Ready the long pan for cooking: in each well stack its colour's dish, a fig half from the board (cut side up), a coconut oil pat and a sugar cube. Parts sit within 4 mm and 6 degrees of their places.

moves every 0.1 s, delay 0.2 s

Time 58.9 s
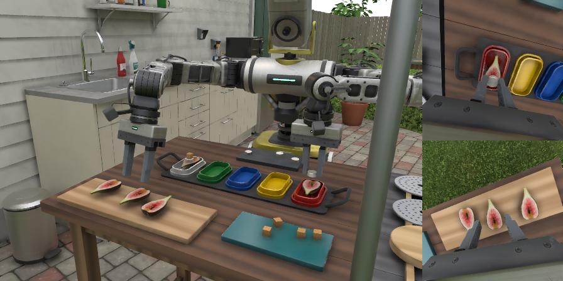C519 R462586427484596478419500559051e473534511 L569589440500600500412500548023e641539448

hold
R500509500 L500506501500500500496
R500517500 L500512501500500500508
R500521500 L500515500
R500519500 L500514500
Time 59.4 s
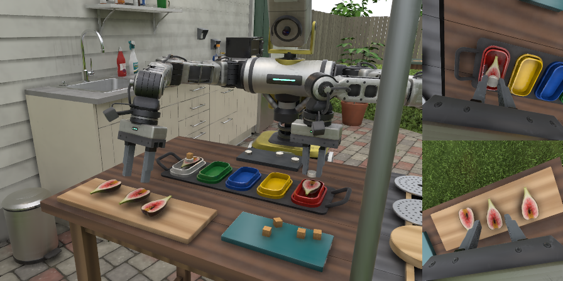C519 R462589427484596478419500559051e473535512 L569591440500600500412500548023e641540448

R500514500 L500510500
R500508500500500500497 L500505500
R501504500 L500503500
R501502500500500500497 L500502500500500500510
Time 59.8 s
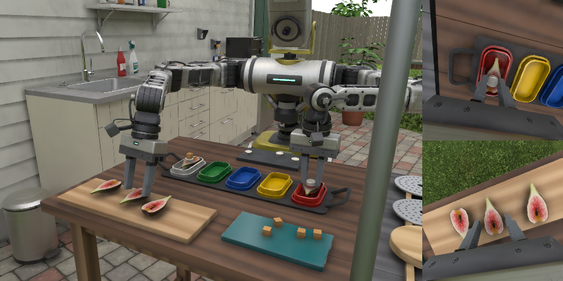C519 R462595427484596478419500559051e473539511 L569596440500600500412500548023e641542448

R500501500 L500500500500500500509
R500501500500500500497
R500500500 L500500500
R500500500500500500497
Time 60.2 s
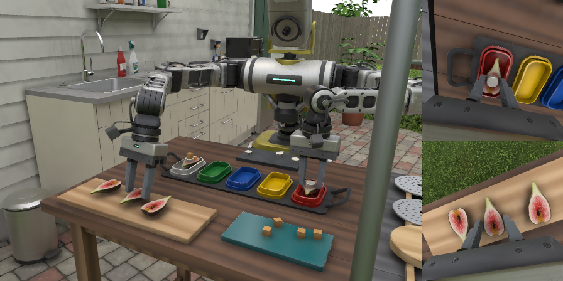C519 R462596427484596478419500559043e473539511 L569596440500600500412500548032e641542448

hold
hold
R500500500500500500497
hold
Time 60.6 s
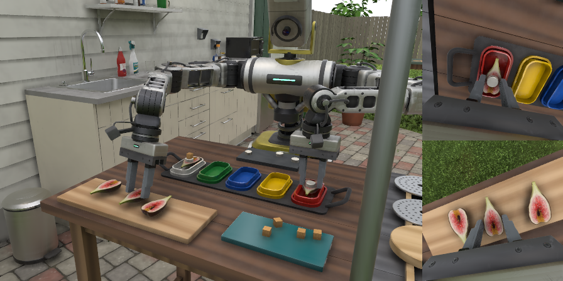C519 R462596427484596478419500559040e473539511 L569596440500600500412500548032e641542448

hold
R500494500 L500494500
R501488502 L499487499500499500500
R507480507500499500500 L495480494499496500500
R515475515e488481514 L491477487498494501500
R526473525500498500500e483478521 L485480478497489501500
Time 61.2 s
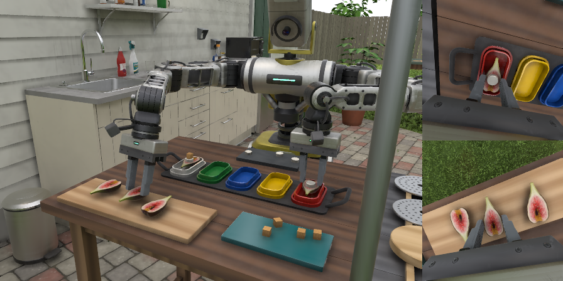C519 R464591428484596478419500558040e471536513 L568591439500600499411500545032e640540448

R536476535500497500500e481480525 L479486470496485502497
R541485541500497500500 L475493465495482502500
R545492544501496500500 L473497462494481501497
R547497545501496499500 L473500460493481501500e464495499
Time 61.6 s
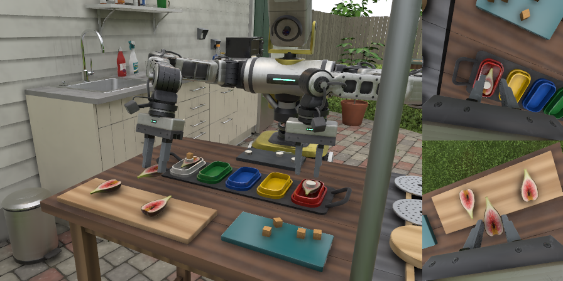C519 R476582440484596476417500556040e463528524 L561585429498600495404500529029e630537447

R547500545501496499500 L473501460493480501500e461496501
R545508543501497500500 L475505462493481500500e458501503
R541515539500497500500 L477511465494483500500e460505506
R533519532500497499500 L481512471495486500500e465504508
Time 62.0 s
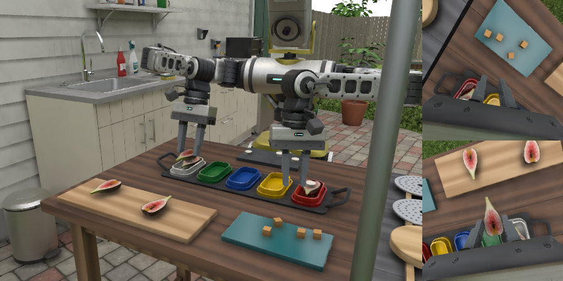C519 R499582462485596476414499550040e460526530 L548585410501599485400501496026e613536447

R524518524501498499500 L486509479496490500500
R514513514 L492506488497494500500
R507506505 L497504495
R503502502 L499501498
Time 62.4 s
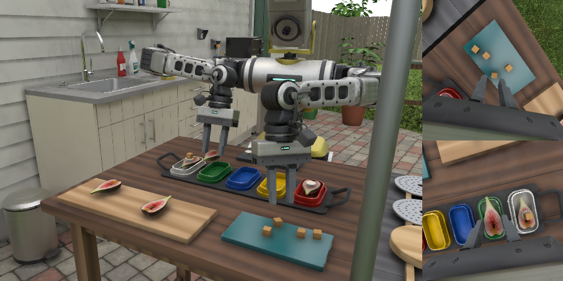C519 R509589473486596476412500548040e460528529 L541589401504598480402500480026e600537450

hold
R500500500
hold
hold
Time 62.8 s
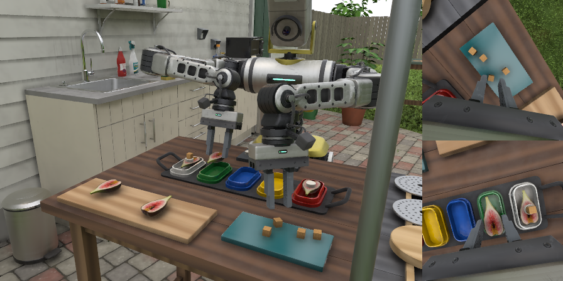C519 R510589473487596476412500548040e460528529 L541589400504598480402500479026e599538451

R500506500500499500500 L501509500500499500500
R500512500 L501517500500498500500
R500515499e500504498 L501521500
R500513499e501502498 L500519501500499500500
R500510500 L500514501
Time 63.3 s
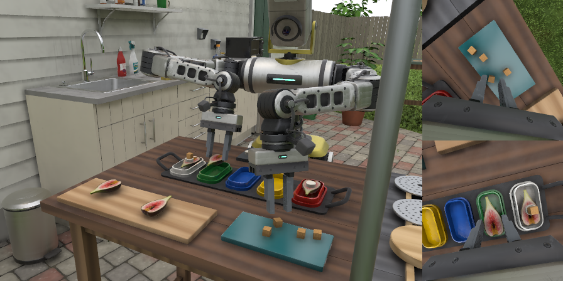C519 R510593473487596476412500547040e460529528 L541594400505598480403500478026e600541450

R500506500 L500508500500500500497
L500504500500500500496
R500501500500500500503 L500502500
L500500500500500500497
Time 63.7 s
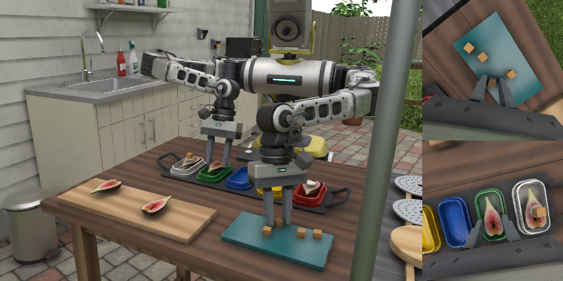C519 R510597473487596476412500547040e460531528 L541599400505598480403500477022e600543450

R500500500500500500504
L500500500500500500497
hold
L500500500500500500497
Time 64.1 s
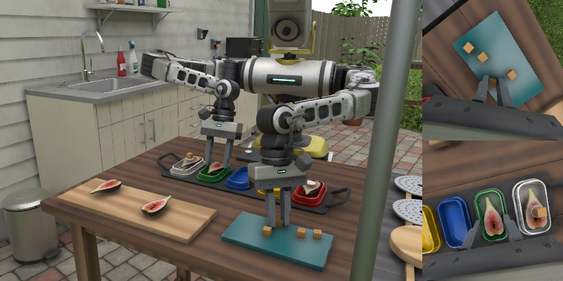C519 R510597473487596476412500547046e460531528 L541600400505598480403500477016e600543450

hold
hold
R500494501 L500494500
R502487502500499500500 L501487501500501500500
R510480506501494499500 L505480508500504500500
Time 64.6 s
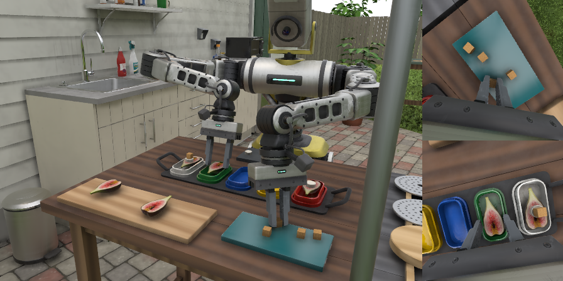C519 R510596473487596476412500547046e460530528 L541599400505598480403500477015e600543450

R521477512503488499500 L511476516500508500500
R535479521505481499500 L518474525500513500500e540485492
R547484528507474498497 L524477533500518500500e549484494
R556491534509468498500 L529483541500522500500
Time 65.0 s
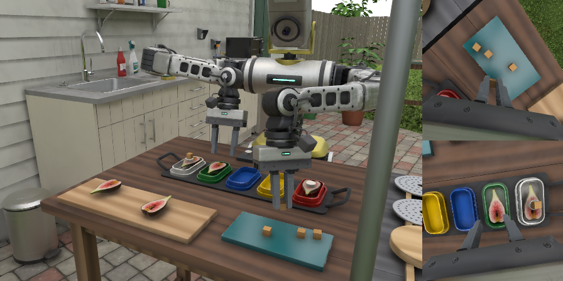C519 R519587479493597478405500530046e462525527 L546589407502598479401500489015e611537448

R561498538510465499500 L532491546501525500500
R561504539510465501497e538495462 L532497547501525500500
R557508537509466502500 L531502545501524499500
R547510530507472502497 L526504537501519499500
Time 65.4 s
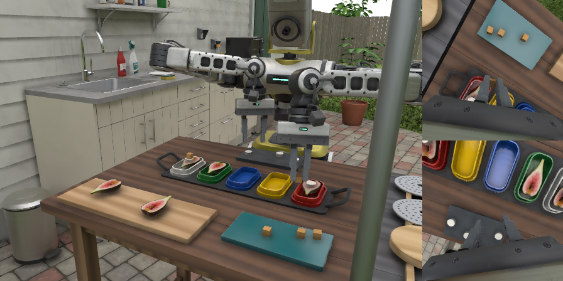C519 R545585495501600491402499479040e474523513 L559584426494598479403500525015e634535447

R535513523505480501500 L519505527501514499500
R521510514503488501497 L511504517501509500500
R509505506502494500500 L504502508501505500500
L501501503
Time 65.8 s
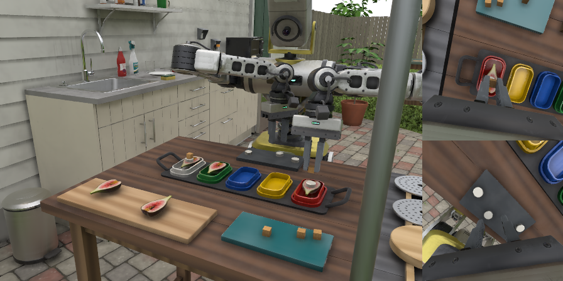C519 R561590505500600499414499449034e490524502 L568585439490598481411500546015e646537450

R500500500
hold
hold
hold
R500509500 L500506500500500500497
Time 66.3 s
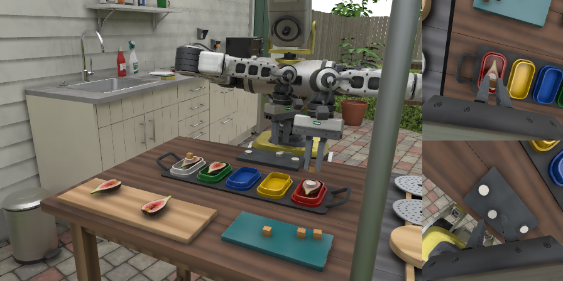C519 R562590505500600500415500447034e491525502 L569585439490598482412500548015e646537450

R500518500 L500512500e500501500
R500520500 L500514500
R500519500 L500513499
R500514500 L500510500
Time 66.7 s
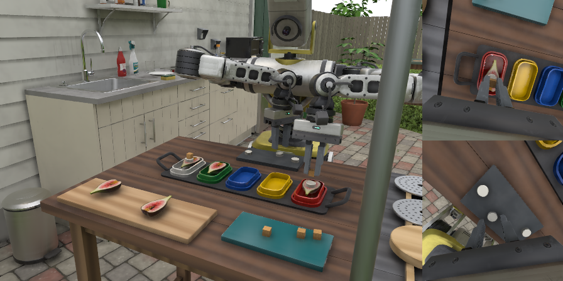C519 R562596505500600500415500447034e491528501 L569590439490598482412500548014e646538450

R500508500 L500506500
R500504500 L500503500
R500502500500500500486 L500501500500500500509
hold
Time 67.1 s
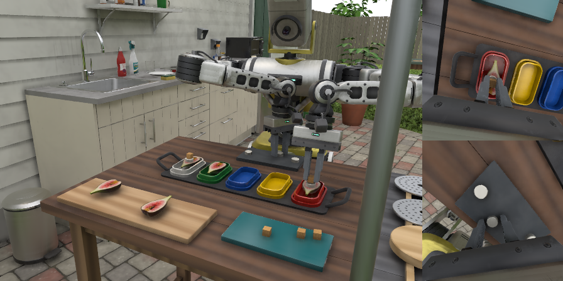C519 R562600506500600500415500447034e492530500 L569593439490598482412500548014e646539450

L500500500
R501500500500500500496
hold
R500500500
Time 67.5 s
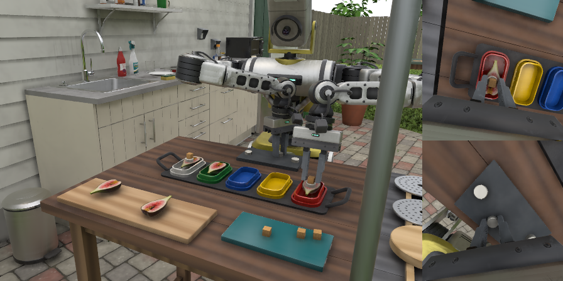C519 R562601506500600500415500447023e492531500 L569593439490598482412500548023e646539450

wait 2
R500494500 L500495500
R498487499500501500500 L499488499
R492480495500504500500 L495483493499500500500
R483476489500509500500 L489482485499499501500
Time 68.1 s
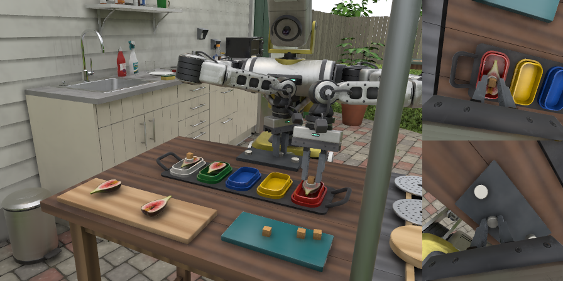C519 R562598505500600500415500448022e491529500 L568590439490598482412500548023e646538450

R471474481500517500500 L480486474498499501500
R461475474500523501500 L474492464496499501503
R454482470500526500500e465492530 L469497458496499502500
R450490468500528500500e467497530 L467500455496498503500e466499496
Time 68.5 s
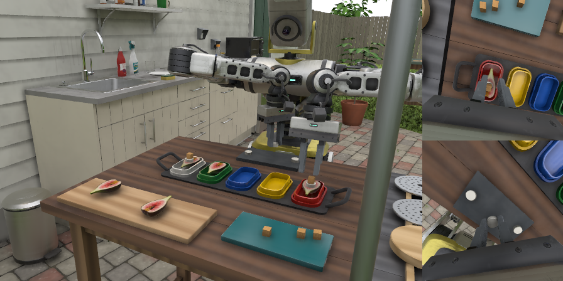C519 R552588499500600500406500465022e479524509 L562585430489597479411500547023e638536448

R449496467500529501500e472502527 L466500453495498503500e463498496
R449500468500529501500e478504523 L466500453494499502500
R452505469500528500500e482507519 L468505456495499502500
R455509471500526500500e487507514 L470510459495498502500
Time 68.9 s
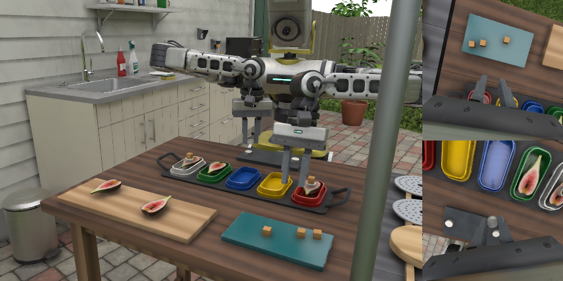C519 R530584485500600500400500508022e466524521 L547584411486595473410500544026e621536447

R464510477500521501500 L476511467496499502500
R475509484499515501500 L483510476497500502500
R486506491499508501500 L491505485
R494502496500503500500 L496503493
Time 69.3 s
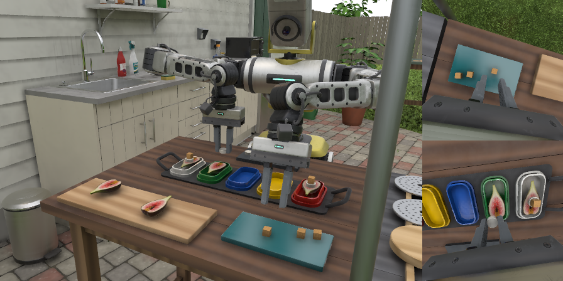C519 R511588473500600500410500544022e462527526 L535588394484593467410500543026e606539449

R499500498500501500500 L498501498499499500500
hold
R500500500 L500500500
hold
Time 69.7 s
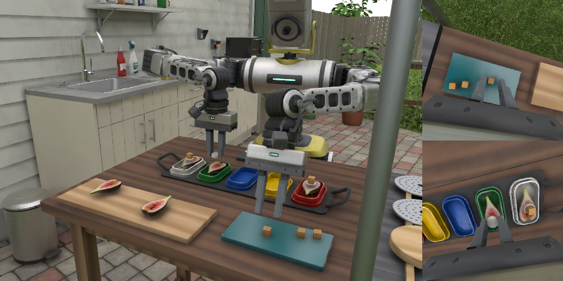C519 R510589472500600500412500547022e462528526 L534589392484593466409500542026e603540449

hold
hold
R501506500 L500509500
R501512500 L500517500
R500515500 L500520500
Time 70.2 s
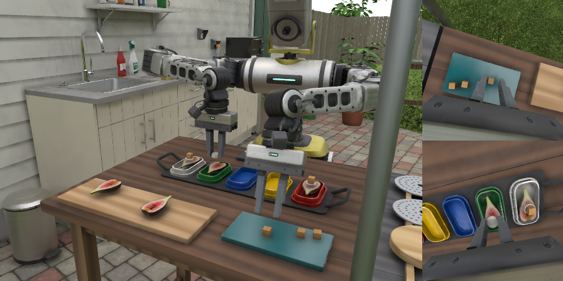C519 R510589472500600500412500547022e462528526 L534589392484593466409500542026e603541449

R500514501 L501519500
R500510500 L500514500
R500506500 L500508500
R500503500 L500504500
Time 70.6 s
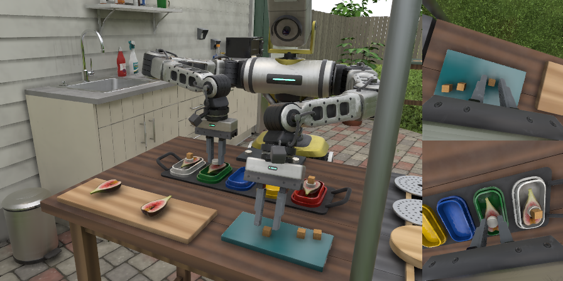C519 R510595472500600500412500547022e462531525 L534598392484593466409500542026e603545449

R500501500500500500510 L500502500500500500486
R500500500500500500509
hold
hold
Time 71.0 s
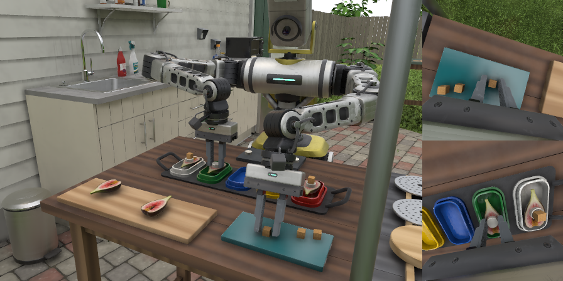C519 R510596472500600500412500547032e462532525 L534599392484593466409500542014e603545449

hold
L500500500500500500497
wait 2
R500494500 L500494500
R499487498499500500500 L500487500
R494481490498501501500 L500480500
R488478480496501502500 L500476500
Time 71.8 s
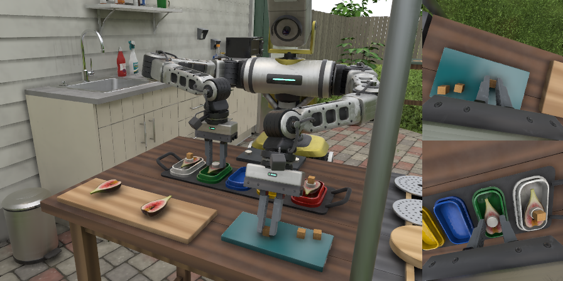C519 R510594472500600500412500547031e462530525 L534598392484593466409500542014e603544449

R480480466493502504500e506490495 L500474500
R473486454491503505520e509491491 L499475502500501500500
R468492445490503506500 L497483510500506500500
R465497441488504507500 L493491520500512500500e513493498
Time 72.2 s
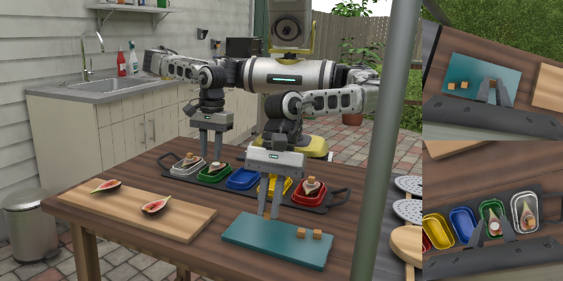C519 R503586461496600492413500549031e464526523 L534587392484593466409500542014e603539449

R464500439488504508500 L487496535500521500500e517495497
R464500439488504508500 L483499549500529500500
R466501442488503508500 L480501558501534500500
R469502447489503507500 L479501563501536500500
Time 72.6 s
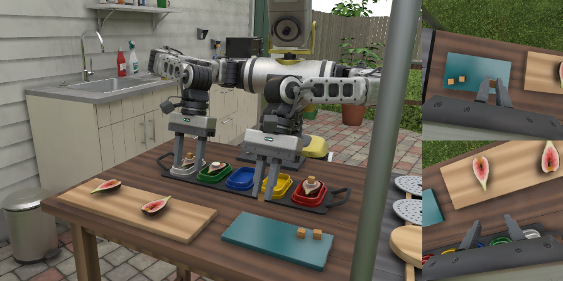C519 R487584435484596477416500554051e472529514 L529583404476593471423500563014e610537448

R475503457491503506500 L478501565500537500500
R481503469493502505500 L479500565500538500500e496501501
R489502482e514504491 L479500566501538500500
R495502492498500501500e506499497 L480500566501538500500
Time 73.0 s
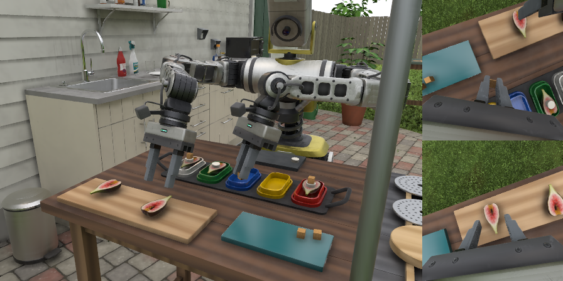C519 R475585414474590465419500558051e482535504 L520583432464593487468500595014e611539448

R498500497 L481502563500536500500
L483504557500533500500
L487504545500526500500
L491503532500519500500
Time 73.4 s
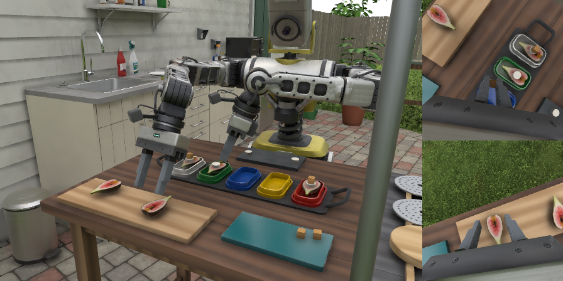C519 R472585411473589462419500559051e484534503 L512584460463593508523501597014e602541449

L495502519501511500500
L498501508501505500500
L499501502
hold
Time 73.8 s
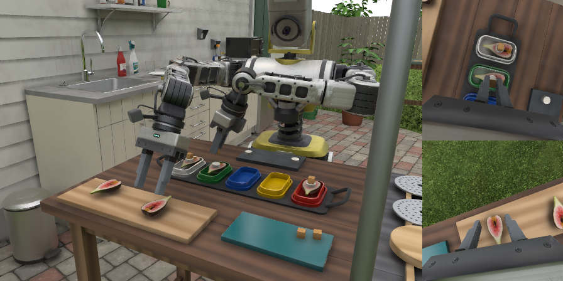C519 R472585411473589462419500559051e484534503 L509585473467593518547500588014e598542451

L500500500
hold
hold
R500509500 L500506500500500500496
R500517500 L500512500500500500508
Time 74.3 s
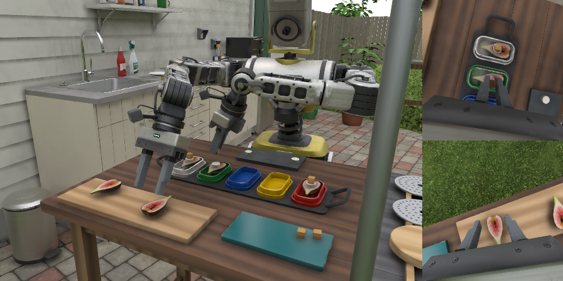C519 R472585411473589462419500559051e484534503 L509585473467593518547500588014e598542451

R500521499 L500515499
R500519500 L500513500
R501514500 L500510500
R500508500499500500497 L500506500
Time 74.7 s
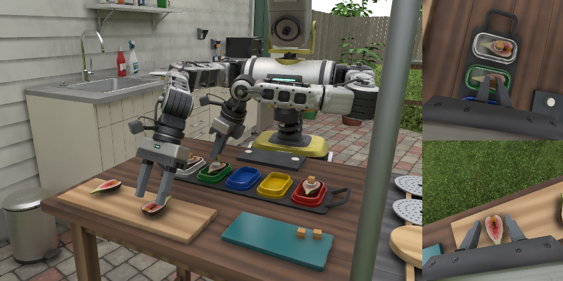C519 R472593410473589462419500559051e484539503 L508591473467593518547500588014e598546451

R500504500500500500496 L500503500
R500502500500500500497 L500501500500500500510
L500501500500500500509
R500500500500500500497
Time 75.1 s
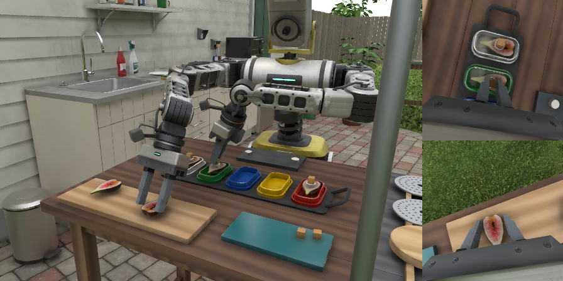C519 R473596410473588462419500559045e484540503 L508592473467593518547500588024e598546451

hold
R500500500500500500497
hold
hold
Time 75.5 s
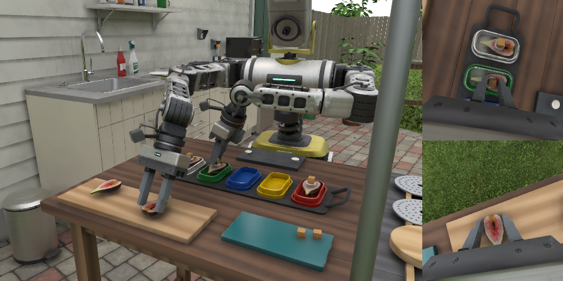C519 R473596410473588462419500559041e484540503 L508593473467593518547500588024e598547451

R500500500500500500497
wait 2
R500494500 L500494500
R501487501500499500500 L501488500500499500500
R505480503500493500500 L502484502499496499500
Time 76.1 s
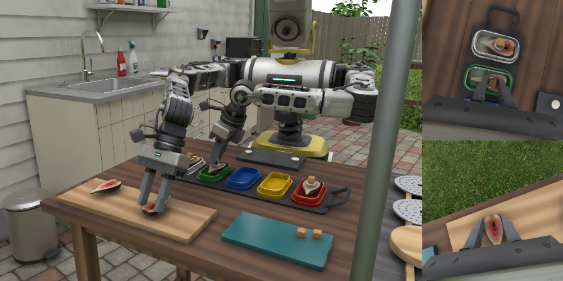C519 R473595410473588462419500559040e484539503 L508592473467593518547500588024e598546451

R510475507500486500500 L504482505499492498500
R516474512500476500500e476483519 L506486509499486497500
R523476517500466500500e472487524 L510493512499480496511
R528484520500460500500e473495525 L512497514499477496500
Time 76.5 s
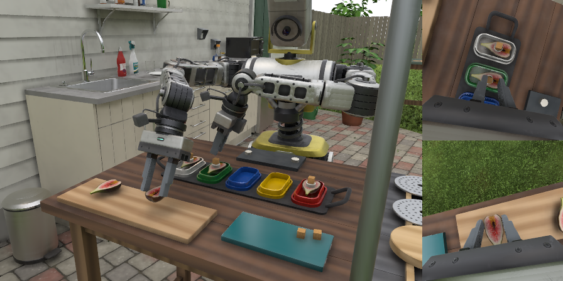C519 R478583414484588456406500533040e477533508 L511584476468594511532500595029e598541451

R531492522500457500500e477502523 L513499514499475495500
R532497524500456500500 L513501515500474494500
R531500525501456500500 L513501516501474495500
R531500526501455500500 L513501516501474495500e491488505
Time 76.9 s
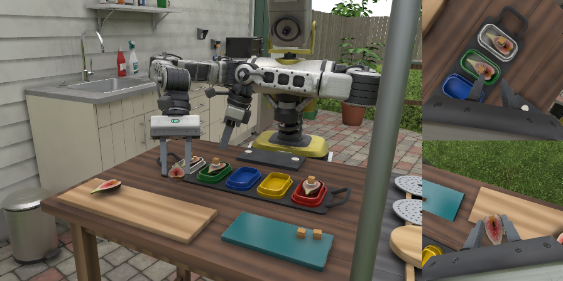C519 R490580423510588454403499477040e466534518 L516584481472596500499500600035e597536452

R531501527500455499500 L514500516501474495500e490487506
R530501527500455499500 L514500518502474495500e490490506
R529500528500455500500 L514501517503473495500
R529500528500456500500 L514500517503473495500
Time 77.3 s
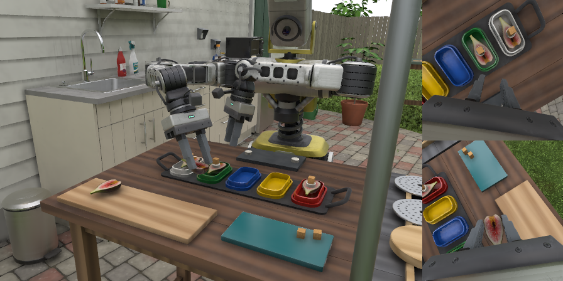C519 R504580435537588471439500421040e464538520 L522584489481598492460500592035e593531454

R528500528500456500500e511502487 L514500518503474495500
R526500529500455500500e513500486 L514501518504474496500
R525500529500455500500e515501485 L514503518504474497500
R525504529500456500500e517503483 L513506519504474497500
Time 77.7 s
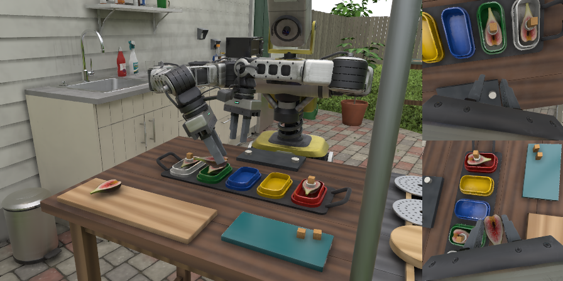C519 R516580448547588501503500400040e469540515 L528585497492599491427500568035e589529456

R524508528500456500500e518503484 L513508518505474497500
R522513526500458500500 L512508517505476498500
R519517524500462500500 L511508516504478498500
R515516519500469500500 L509507514504482499500
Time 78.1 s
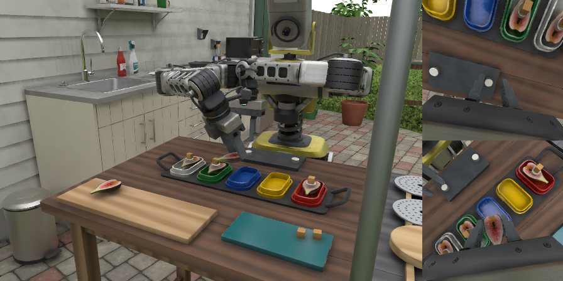C519 R527583460536588530565500424040e476542508 L534588505498600496407500536035e587530457

R511511513500478500500 L506505511503487500500
R506506507500487500500 L504503505502492500500
R502503504500494500500 L501501502
L500500501500499500500
